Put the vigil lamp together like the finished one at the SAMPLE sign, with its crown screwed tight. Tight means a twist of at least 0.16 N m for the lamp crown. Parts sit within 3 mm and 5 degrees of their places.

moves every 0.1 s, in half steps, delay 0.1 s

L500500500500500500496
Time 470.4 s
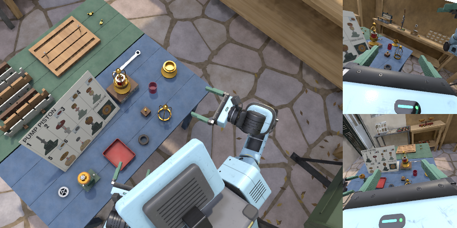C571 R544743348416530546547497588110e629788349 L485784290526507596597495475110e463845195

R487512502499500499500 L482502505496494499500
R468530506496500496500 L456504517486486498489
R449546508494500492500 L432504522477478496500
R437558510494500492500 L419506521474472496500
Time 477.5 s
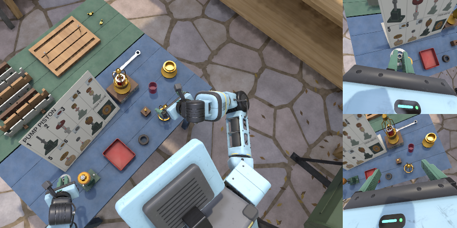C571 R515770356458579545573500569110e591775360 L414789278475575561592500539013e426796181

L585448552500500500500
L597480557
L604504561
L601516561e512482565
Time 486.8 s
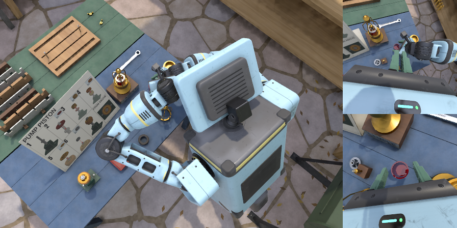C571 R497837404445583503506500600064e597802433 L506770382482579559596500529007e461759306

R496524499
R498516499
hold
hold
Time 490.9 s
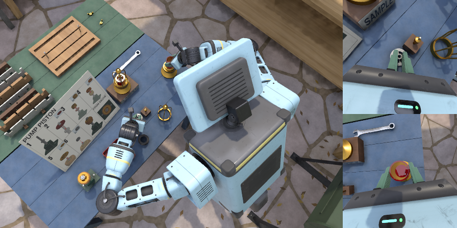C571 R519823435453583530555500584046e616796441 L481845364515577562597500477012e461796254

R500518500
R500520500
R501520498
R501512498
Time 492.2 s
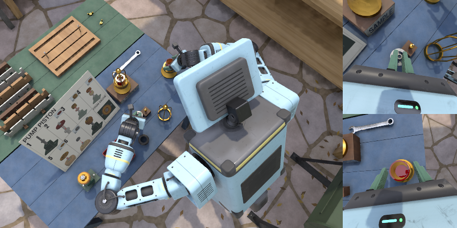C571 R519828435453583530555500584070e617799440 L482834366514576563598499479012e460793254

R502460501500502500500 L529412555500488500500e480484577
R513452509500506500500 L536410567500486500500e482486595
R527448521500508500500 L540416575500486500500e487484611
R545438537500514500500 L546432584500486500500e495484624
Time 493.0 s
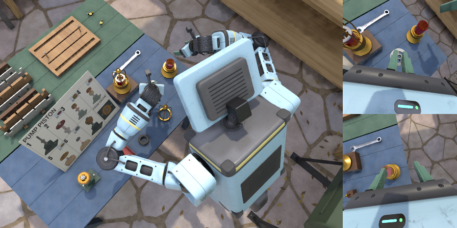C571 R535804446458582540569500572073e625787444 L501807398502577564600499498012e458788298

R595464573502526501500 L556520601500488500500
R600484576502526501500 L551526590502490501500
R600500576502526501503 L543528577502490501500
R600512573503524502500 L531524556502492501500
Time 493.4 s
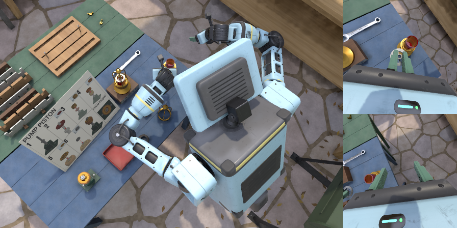C571 R556798462466581548582500557073e642783444 L513811419496577564600500507012e469788322

R598518572503524502500 L521518537
R590524567502522501500 L508510516500498500500
R577526557503520500500e565490478 L501504506
R556520542503514500500
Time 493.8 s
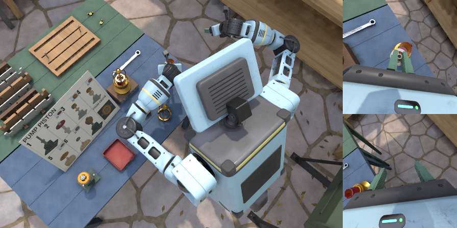C571 R577802477474580555590500543076e662783439 L517814426493577564599500510012e475790331

R536514528502510501500
R520508514
hold
hold
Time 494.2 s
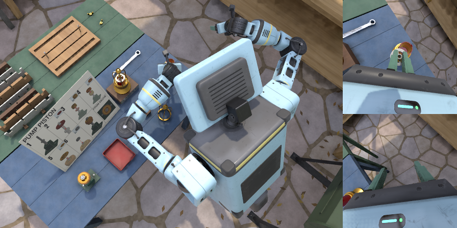C571 R584805482477579557593500537076e669781436 L517814426494577564599500510012e475790331

hold
hold
L509506521
L519510543
L521512547
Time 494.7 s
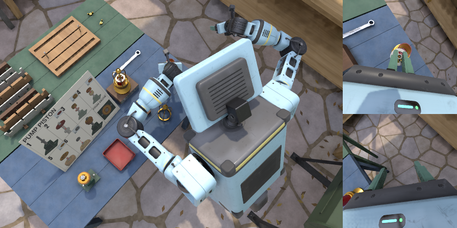C571 R583805482477579557593500537076e669781436 L519815429494577564599500510012e476790332

L517508539
L507504522
L503500507
hold
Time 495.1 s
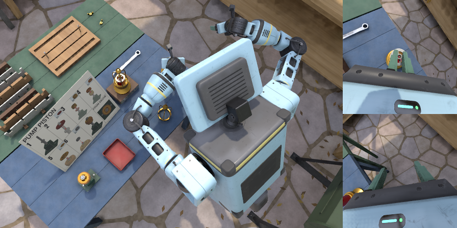C571 R584805482477579557593500537076e669781436 L521816436494577564599500510012e482790338

hold
L499504502
L499510502
L500516500
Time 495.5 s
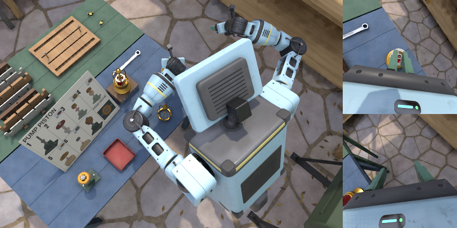C571 R584805482477579557593500537076e669781436 L521817436494577564599500510012e482790338

L500518500
L500512500
hold
hold
L500502500500500500525
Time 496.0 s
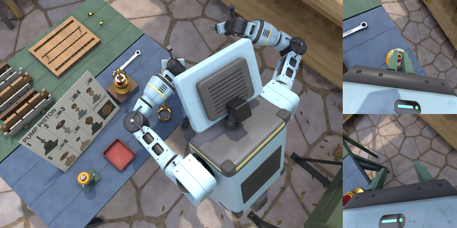C571 R584805482477579557593500537076e669781436 L522819436494576564599500510012e483792338

L500500500
hold
L499496502
L500486500
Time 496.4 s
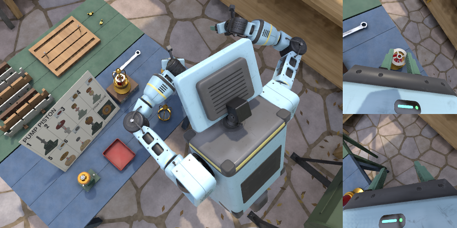C571 R584805482477579557593500537076e669781436 L522819436493576564599500510038e482792338

L498474496
L491470479500504500500e480478486
L480474456498508499500
L466476427500512500500
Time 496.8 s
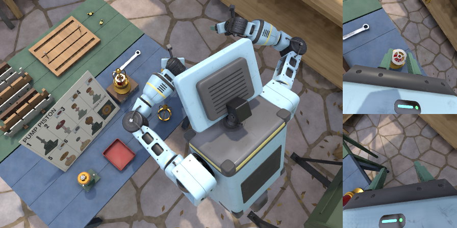C571 R584805482477579557593500537076e669781436 L521815434494576564600500509037e481789337

L458478404500516500503
L450488391498518499500
L449502385498520499500
L449518385500522500500
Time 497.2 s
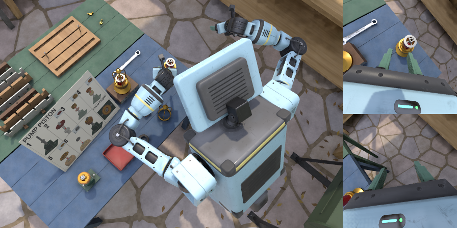C571 R584805482477579557593500537076e669781436 L512810415501576564600500498040e467789319

L451528386500522500500
L452540388498520499500e470510356
L453546390498520499503
L457550401498518499500
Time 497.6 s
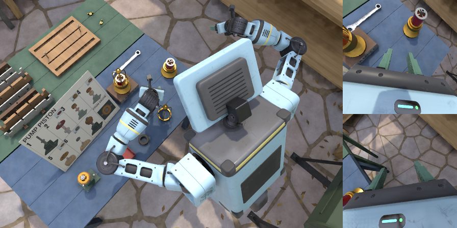C571 R583805482477579557593500537076e669781436 L500816390511576564598500483040e457792290

L464548416500516500500
L472540439500512500500
L482526460500508500500
L492512480
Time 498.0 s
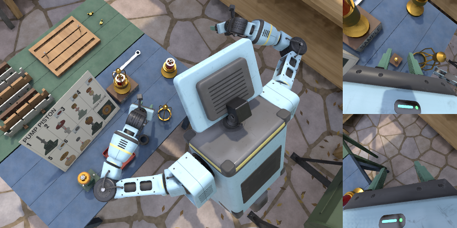C571 R583805482477579557593500537076e669781436 L492826372519576562596500471043e458793265

L497504493498502499500
hold
L499500502
L499502502
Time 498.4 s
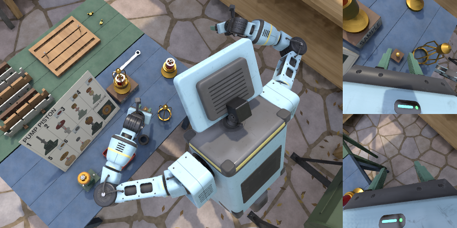C571 R584805482477579557593500537076e669781436 L491827369521576561595499469043e458792262

L501516506
L504528512499500502493
L504532512
L501530508500500500490
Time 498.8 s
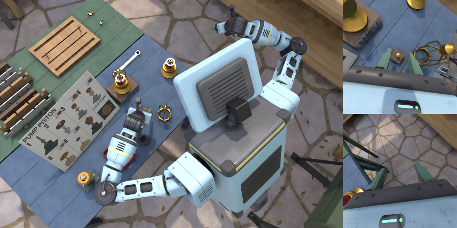C571 R584805482477579557593500537076e669781436 L491830371520577561595500469041e458794263

L501528506
L501522506502500501500
L500514503
hold
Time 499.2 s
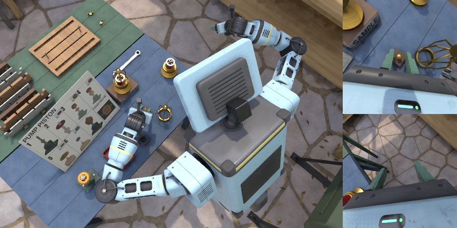C571 R584805482477579557593500537076e669781436 L492836373520576561595500469031e459797265

hold
L500500500500500500477
hold
hold
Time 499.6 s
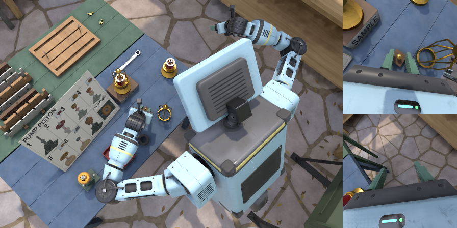C571 R584805482477579557593500537076e669781436 L492837373520576561595500469027e459797265

hold
hold
hold
L500474500e494482501
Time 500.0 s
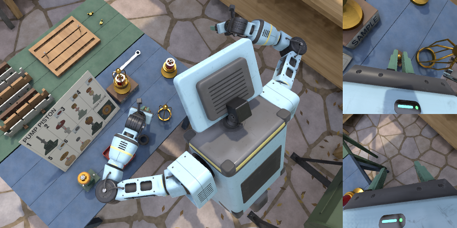C571 R584805482477579557593500537076e669781436 L492837373520576561595500469013e459797265

L500450503
L506438512500496500500
L515432528500492500500
L522424548500488500500
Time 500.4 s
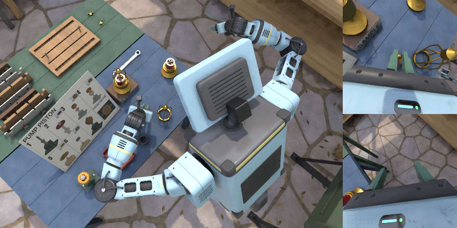C571 R584805482477579557593500537076e669781436 L492828374519576562595500470013e457794267

L530416565500484500500
L538420578500480500500e498470616
L543430587500478500500e509468629
L548454598500478500500e521476633
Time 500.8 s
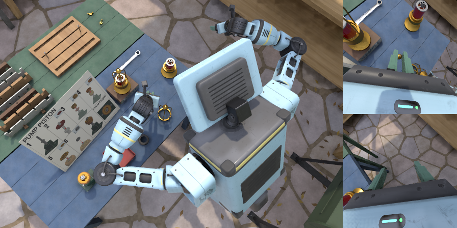C571 R583805482477579557593500537076e669781436 L499811387512577563598500481013e456789286

L552476606500480500500e535482633
L553490609502480501500e545486623
L552496606502480501500
L549502596502482501500
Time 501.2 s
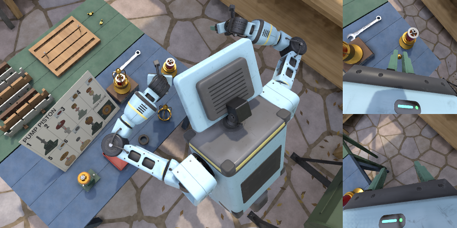C571 R584805482477579557593500537076e669781436 L510804409502577564600500497013e464784315

L542502586502484501500
L532502565502490501500
L520500541502494501500
L508500520501496498500
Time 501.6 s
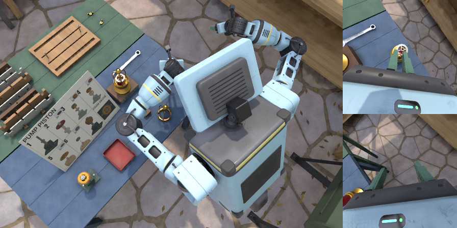C571 R584805482477579557593500537076e669781436 L520804427494577564600501509013e477783334

hold
L500502500500500500500
hold
L500502503
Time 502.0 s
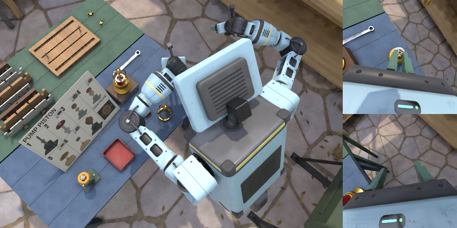C571 R583805482477579557593500537076e669781436 L521804430493576564599500511013e479782336

L500504514
L501508526
L502508528
L503506524
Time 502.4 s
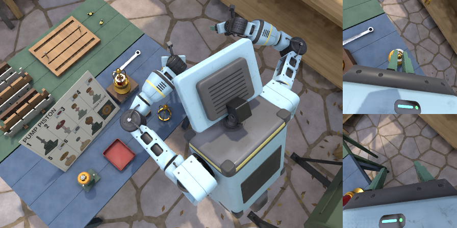C571 R584805482477579557593500537076e669781436 L521805433493577564599500511013e480783337

L501502513
hold
hold
hold
hold
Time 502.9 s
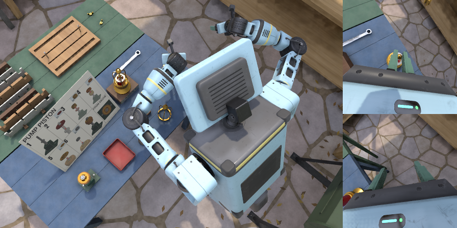C571 R584805482477579557593500537076e669781436 L522806436493577564599500510013e482783339

L502504501
L500508503
L499512502
L500512500
L500508500
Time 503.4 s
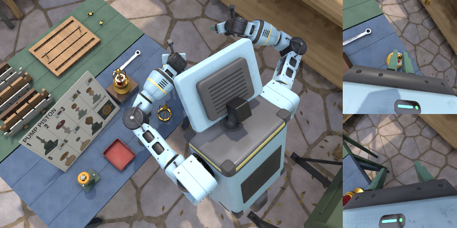C571 R584805482477579557593500537076e669781436 L522807436493577564599500510013e482783339

hold
hold
hold
L500512500
L500524500
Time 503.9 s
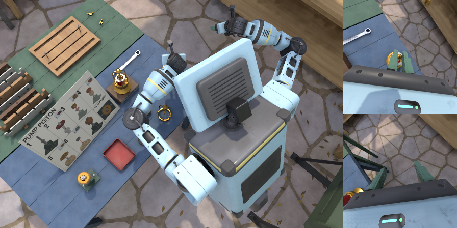C571 R584805482477579557593500537076e669781436 L522809436493577564599500510013e482784339

L498528499
L498526499
L500524500
L500522500
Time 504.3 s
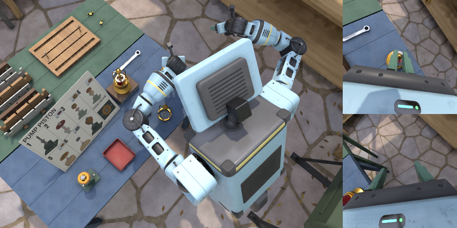C571 R584805482477579557593500537076e669781436 L521814436493577564599500511013e482787338

L500514500
hold
L500504500
hold
R498500496500498500500 L500504500500500500524
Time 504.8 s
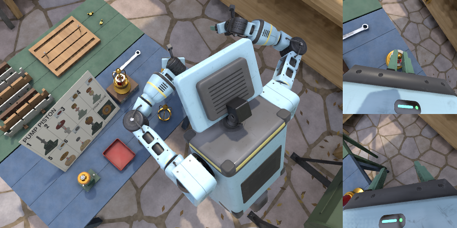C571 R584805482477579557593500537076e669781436 L522817436493576564599500511013e482789338

R485502477498488496500 L500502500
R469504454496474492497 L500500500
R453502428493460490500
R444504409489450487496 L500496500
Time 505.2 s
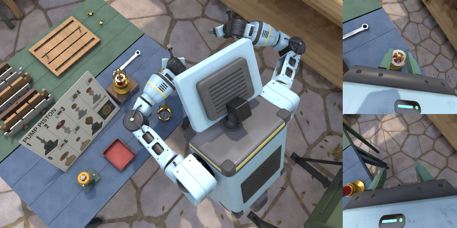C571 R579805475473581552587497549073e668782437 L522817436493576564599500511037e482789338

R442506402490446486500 L500482500
R443506401490444486500 L497468498
R443504401489444487500e447502516 L487466481500496500500
R444504403489446487496e444500517 L470476459498490499500
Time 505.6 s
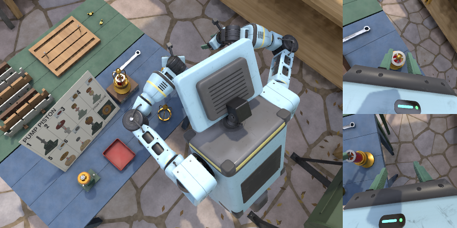C571 R566806453464587532559495580071e660783440 L521812436493576564599500511037e482787338

R443506398490446486500 L450478435498484499500
R440506394490446486500 L437478416498480499503e445490436
R442506392489444485500 L428480405498476499500e441490424
R442504395492444484496 L424482399498476499500e446492420
